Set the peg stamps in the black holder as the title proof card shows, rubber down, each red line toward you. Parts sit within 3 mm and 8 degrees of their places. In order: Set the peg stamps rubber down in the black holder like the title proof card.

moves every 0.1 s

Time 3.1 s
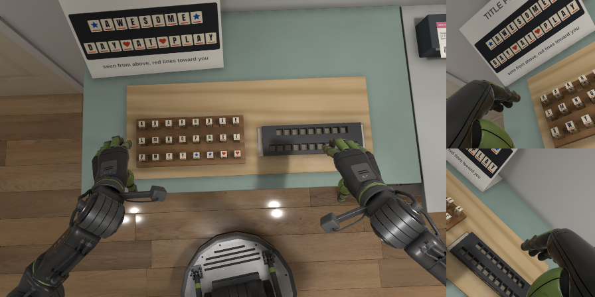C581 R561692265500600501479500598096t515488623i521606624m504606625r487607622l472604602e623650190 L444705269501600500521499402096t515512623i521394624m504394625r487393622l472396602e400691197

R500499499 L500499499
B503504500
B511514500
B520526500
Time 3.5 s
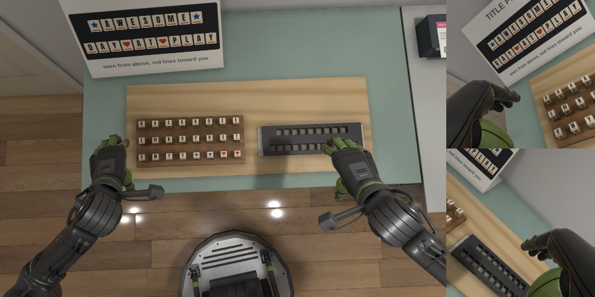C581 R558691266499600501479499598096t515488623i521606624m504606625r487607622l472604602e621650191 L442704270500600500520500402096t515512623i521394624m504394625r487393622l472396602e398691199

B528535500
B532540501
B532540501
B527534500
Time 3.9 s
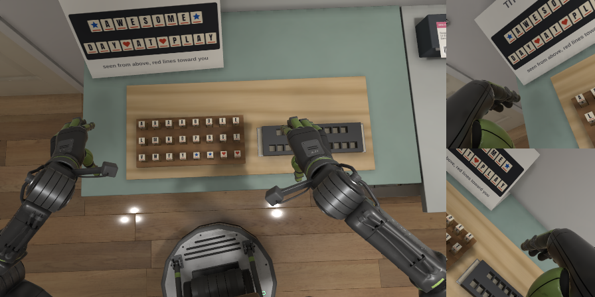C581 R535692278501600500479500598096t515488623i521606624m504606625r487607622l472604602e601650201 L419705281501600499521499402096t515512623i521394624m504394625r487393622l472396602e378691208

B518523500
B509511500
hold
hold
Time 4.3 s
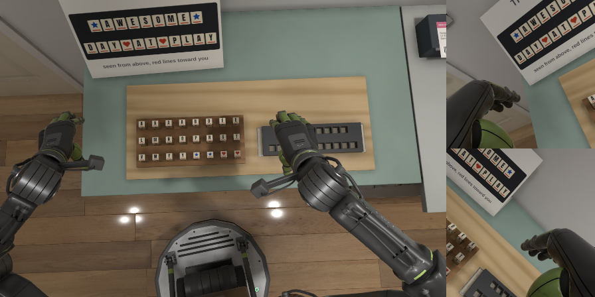C581 R532691279500600501479499598096t515488623i521606624m504606625r487607622l472604602e595651204 L416704283501600500521499402096t515512623i521394624m504394625r487393622l472396602e371691212

hold
hold
hold
hold
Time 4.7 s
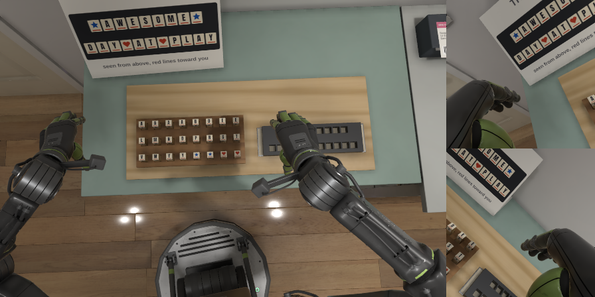C581 R531692280500600500479500598096t515488623i521606624m504606625r487607622l472604602e594650205 L415705283501600499521499402096t515512623i521394624m504394625r487393622l472396602e372691212

hold
hold
hold
Ri498500500m500487500r500495501
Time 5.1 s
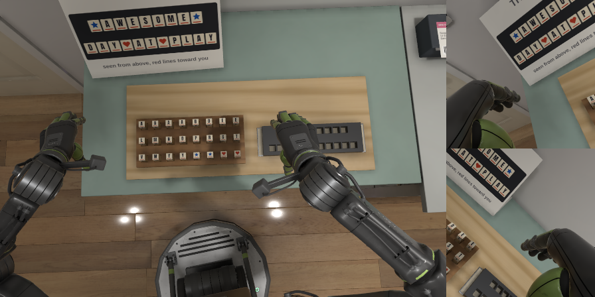C581 R532692279500600500479500598096t515488623i521606624m504606625r487607622l472604602e594650205 L415705283501600499521499402096t515512623i521394624m504394625r487393622l472396602e371691212

Ri496500500m500461491r500472499l501485506
Ri495500500m501443468r501440477l505454502
Rm502453454r502441452l507437478 L500499499
R500499499i498500500m502477460r505466447l506453454
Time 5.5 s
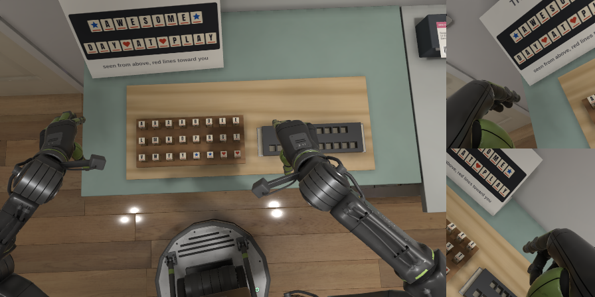C581 R532692280500600500479500598072t515488623i516604624m505546588r490542588l477546594e594650205 L415705283501600499521499402096t515512623i521394624m504394625r487393622l472396602e371691212

Rr503492468l504481457
Rm501499493r500500492l500500479
Rm500500498r500500498l500501493
R502501498t500509501i500491501r499500498 L498499497
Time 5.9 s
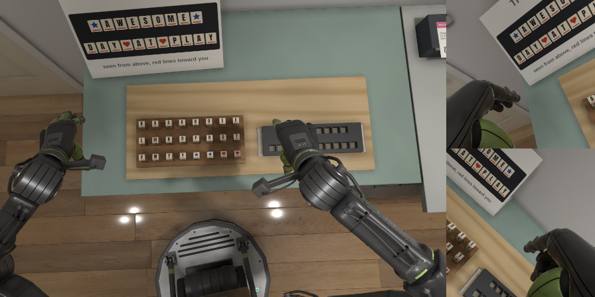C581 R532692280500600500479500598072t515488623i516605624m506544575r490540568l478539561e594650205 L415705283501600499521499402096t515512623i521394624m504394625r487393622l472396602e371691212

R508505497t500512501i500489501l501500498 L493499494
R516511495t500514501i500486501 L485499489
R526520493500501500500t500512500i500487500 L474499481
R535527492t500513500i500486500 L466498476
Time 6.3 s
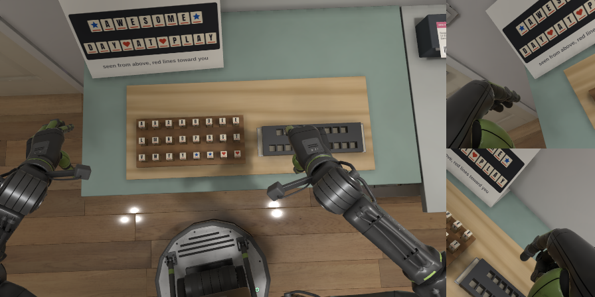C581 R541699278500600501480500598046t515505624i516587625m506544575r490540567l479539560e601657202 L407705277501600500521499402096t515512623i521394624m504394625r487393622l472396602e367693206

R539530491500501500500t500513500i500488500 L461498472
R536529492t500512500i500488500 L463499474
R524521495500501499500t500510500i500490500 L475500483
R515514497t500508500i500495500 L486499491
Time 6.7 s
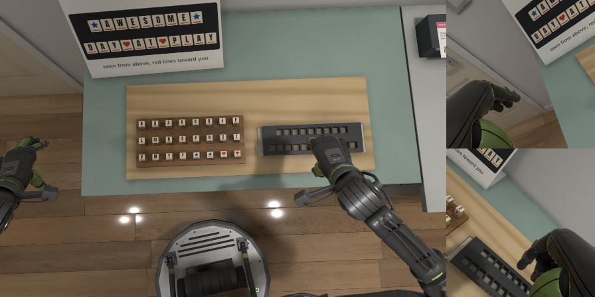C581 R555710275500600501482499598025t515519624i516573625m506544575r490540567l479539560e612678199 L394705268501600500521500402096t515512623i521394624m504394625r487393622l472396602e359696193

R512511497499501499500t500502500i500497500 L490499493
R512511497t500503500i499498500 L490499493
R512510497t500502499i500496499r500500499e504557516 L490499493
R512512497t500500499i499500500e495581530 L490499493
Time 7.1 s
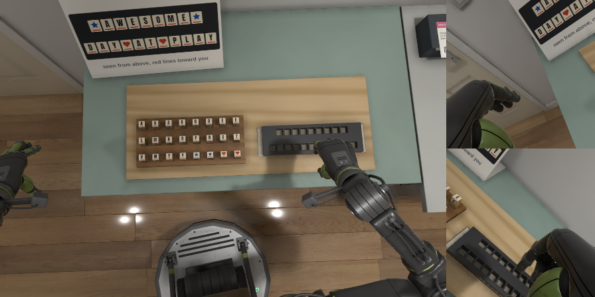C581 R560715274500600500482499598020t515522624i515570625m506544574r490540566l479539560e615697203 L389704265501600500521499402096t515512623i521394624m504394625r487393622l472396602e357696189

R517523497500501499500t500507499i500493499m500500499r500501498l500500499e485588526 L491500493
R521532497500502499500t500499500i500501500m500500499r500501500l500499500e484573506 L491500494
R510536497499503500500t500506500i501495499m500500499r500500499l500500499e493540488 L493499495
R487534501499503499500t500498501i500503501m500500501r500500501l500500501e499514491
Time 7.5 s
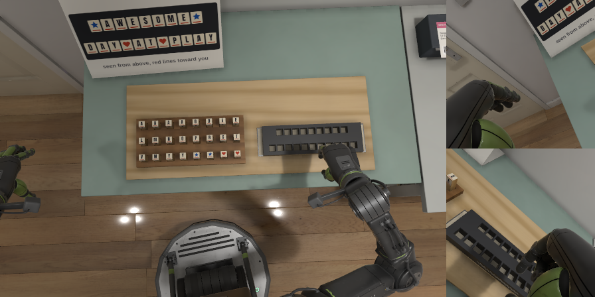C581 R565729274499600500485500599015t515526624i516567624m506544573r490540565l478539559e609728207 L386704263501600499521499402096t515512623i521394624m504394625r487393622l472396602e356697185

R469526505500503499500e499497506
R462515507e498489517
R461508508500502500500e490495529 L499500500
R456504508500502500500e474512544
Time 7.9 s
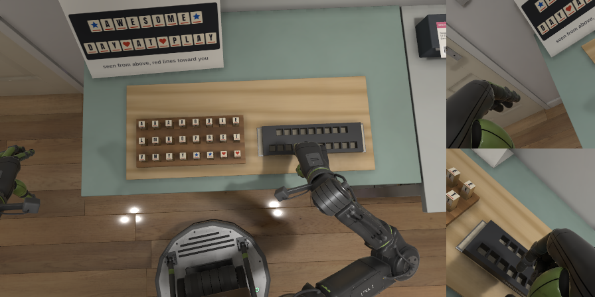C581 R549736277500600500489500599019t515523624i515570626m506544574r490540566l478539560e607726214 L386704263501600499521499402096t515512623i521394624m504394625r487393622l472396602e356697185

R449502509500502500500e466513551
R445501509500502500500e465501549
R446500509501502500500e466493544
R446501508501502500500e465488541
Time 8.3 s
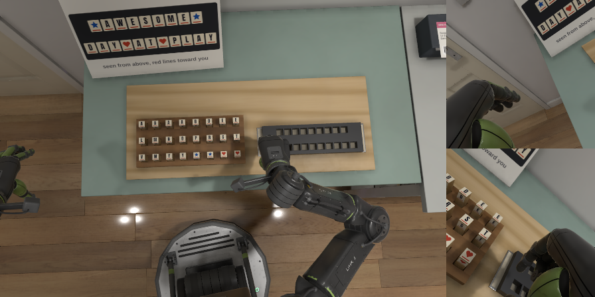C581 R525737282500600500492500600019t515523624i515570626m506544574r490540566l478539560e592728235 L386705263501600499521499402096t515512623i521394624m504394625r487393622l472396602e356696185

R446501507500502500500e462484539
R447502506500502500500e463482534
R448504506e463480529
R453507503501501501500e467484522
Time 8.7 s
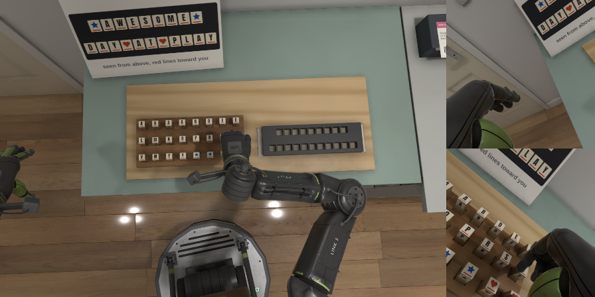C581 R501739285501600500495500600019t515523624i515570626m506544574r490540566l478539560e575720251 L386705263501600499521499402096t515512623i521394624m504394625r487393622l472396602e356697185

R460511500501501501500e469492516
R473512498e479494510
R484510497e489498505
R494505498e494499502
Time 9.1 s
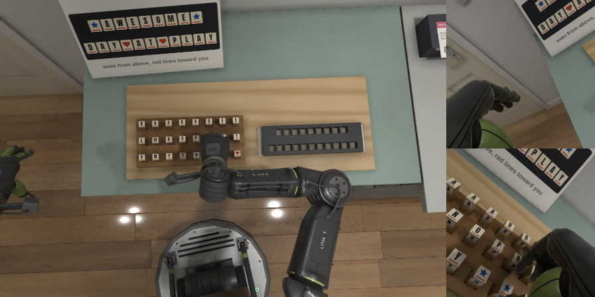C581 R490744285500600500496500600019t515523624i515570626m506544574r490540566l478539560e565717256 L386705263501600499521499402096t515512623i521394624m504394625r487393622l472396602e356697185

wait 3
R501499499500500500500
hold
hold
L502498499
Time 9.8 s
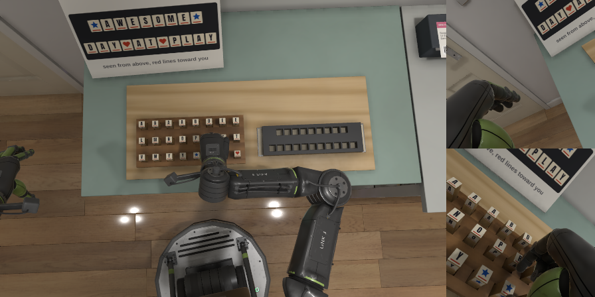C581 R490744285500600500496500600019t515523624i515570626m506544574r490540566l478539560e565717256 L386705263501600499521499402096t515512623i521394624m504394625r487393622l472396602e356697185

hold
hold
hold
R500506496t500506500i500494500
R499512494499501500500
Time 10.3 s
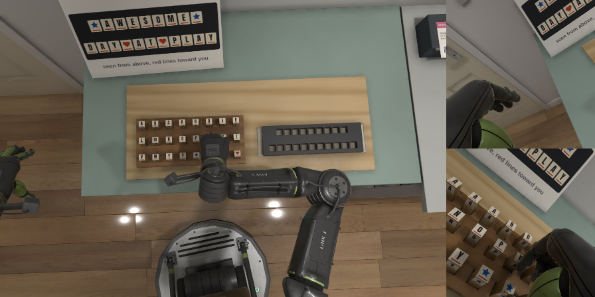C581 R490745284500600500496500600018t515524625i515569626m506544574r490540566l478539560e564717256 L386704263501600499521499402096t515512623i521394624m504394625r487393622l472396602e356697185

R500513495t500506500i500494500
R501510498t500505500i500494500
R501505499t500504500i500494500
Rt500504500i501493500
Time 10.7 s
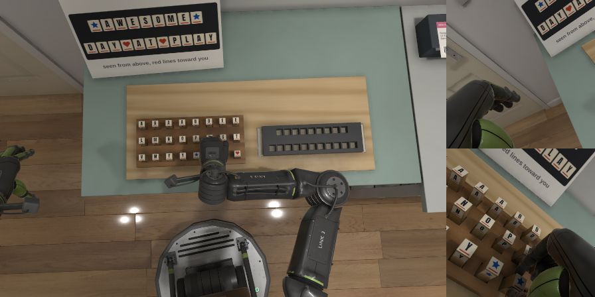C581 R490750283500600499497501600007t515531625i515562626m506544575r490540566l478539560e564720256 L386704263501600499521499402096t515512623i521394624m504394625r487393622l472396602e356697185

Rt500502499i501496499
R501498499t500508498i501491497m500500498r500500498l501500498
R501492499t501513496i502487495m500500497r500500497
R501482499t501516495i502486495l501500497
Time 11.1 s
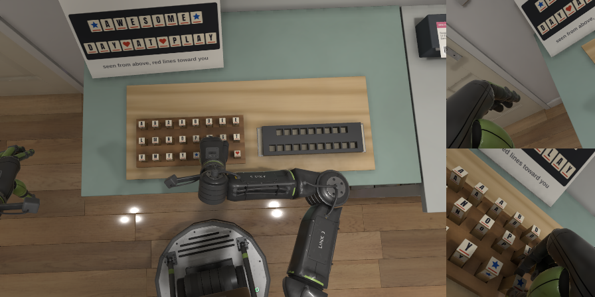C581 R489748283500600499497501600006t515531625i516560626m506544573r490540565l479539559e564719256 L386705263501600499521499402096t515512623i521394624m504394625r487393622l472396602e356697185

R503469500t502517495i503485495m500500497r500500497l501500497e501479504
R508460501m500500497r500500497e509460503
R523463504t502516495m500500497r500500497l501500498e522461496
R539473507m500500497r500500497l500500498e535478486 Le500498499
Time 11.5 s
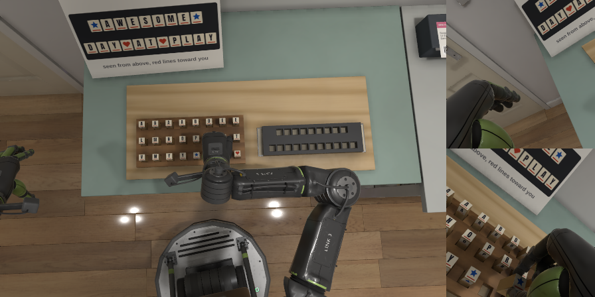C581 R494734284500600500497500600005t515532624i517560626m506544569r490540561l479539556e569706256 L386705263501600499521499402096t515512623i521394624m504394625r487393622l472396602e356697185

R549485509e542494479 L502498499
R553494510t502514495m500500497r500501497l500500498e545499473
R554501510e545504469
R553499510m500500497r500501498l500501498e540501467
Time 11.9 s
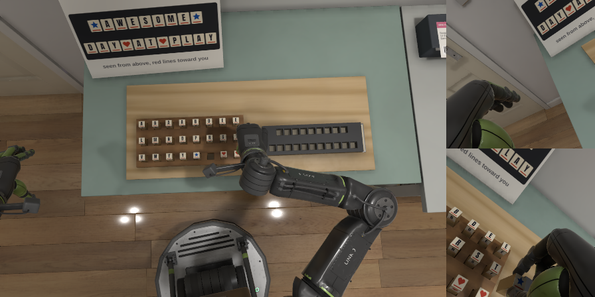C581 R516730288500600499497501600005t515533624i517560626m506544566r490541558l479539553e588705245 L386704263501600499521499402096t515512623i521394624m504394625r487393622l472396602e356696185

R553499510e536502466
R553499510t502515496m500501497r500501498e530502467
R552500510e528501466
R553499510r499501499l500501499
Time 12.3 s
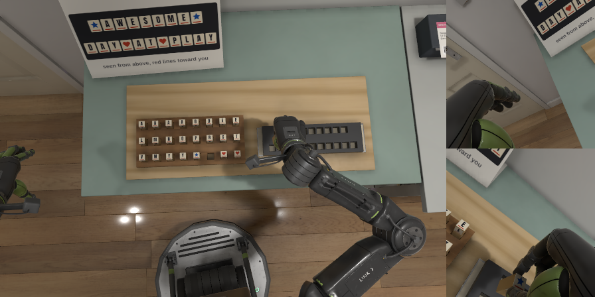C581 R540730293500600499496501600005t515533624i517560626m506545563r490542556l478540552e602705230 L386705263501600499521499402096t515512623i521394624m504394625r487393622l472396602e356696185

R553499510
R553500510
R552499510
R552499509
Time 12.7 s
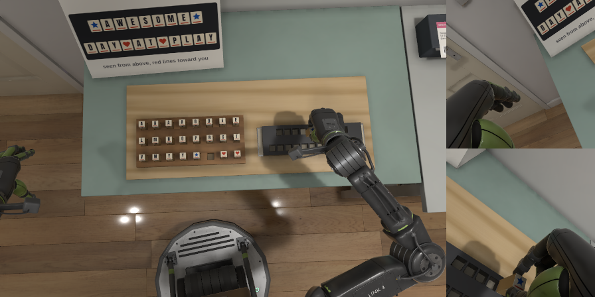C581 R563730298500600500496500600005t515533624i517560626m506545563r490542556l478541551e610704217 L386704263501600499521499402096t515512623i521394624m504394625r487393622l472396602e356696185

R552501509
R551505509
R544512508t503515495r500501500l500501500
R534518506500500500500
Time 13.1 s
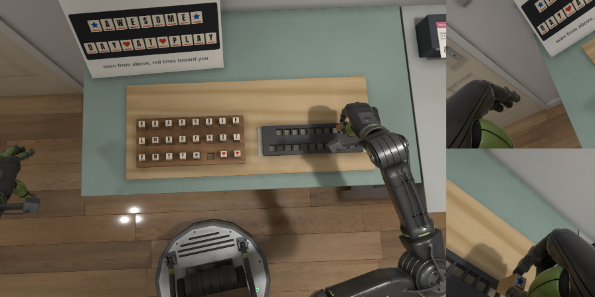C581 R585733302500600500496500600005t515533624i517560626m506545563r490542556l478541551e613703209 L386704263501600499521499402096t515512623i521394624m504394625r487393622l472396602e356696185

R520518503
R508514501
R502507500
hold
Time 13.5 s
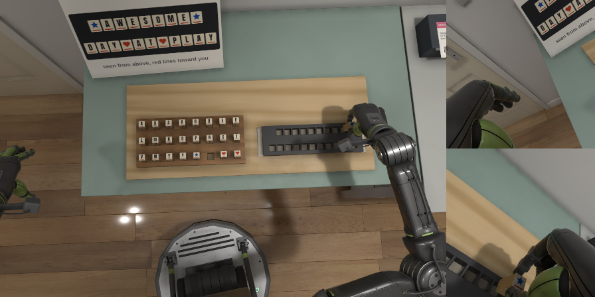C581 R591740303500600499496500600005t516533624i517560626m506545563r490543556l478542551e614703208 L386704263501600499521499402096t515512623i521394624m504394625r487393622l472396602e356696185

hold
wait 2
R499498499
R499497498
hold
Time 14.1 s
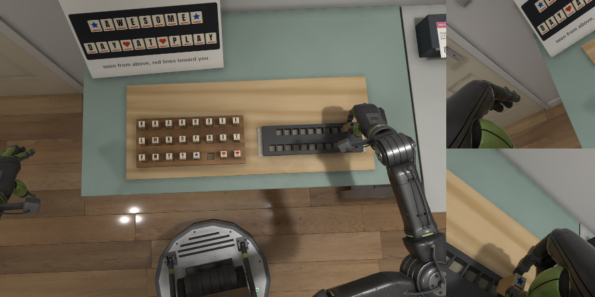C581 R591740303500600500497500600005t516533624i517560626m506545563r490543556l478542551e614703207 L386704263501600499521499402096t515512623i521394624m504394625r487393622l472396602e356696185

R499498499
hold
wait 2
R500501499t503514495i501484494
R500504500
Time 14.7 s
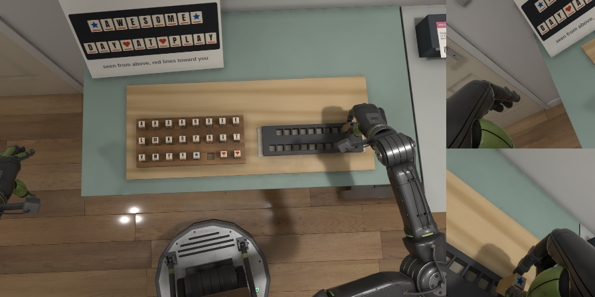C581 R591740303500600500497500600005t516533624i516560626m506545563r490543556l478542551e614703207 L386704263501600499521499402096t515512623i521394624m504394625r487393622l472396602e356696185

R500505500
R500504500
R500504499
R500505499
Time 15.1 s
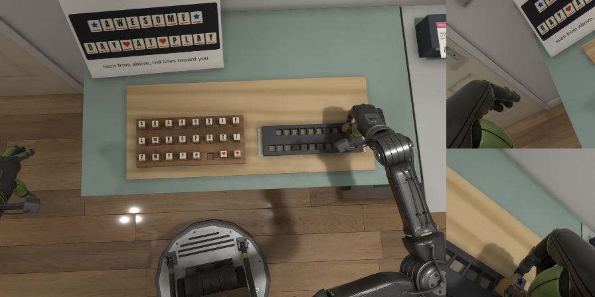C581 R591742303500600500497500600005t518532624i516560626m506545563r490543556l478542551e614703207 L386704263501600499521499402096t515512623i521394624m504394625r487393622l472396602e356696185

R500505499
R500504499t500514496
R499504499
R499504499
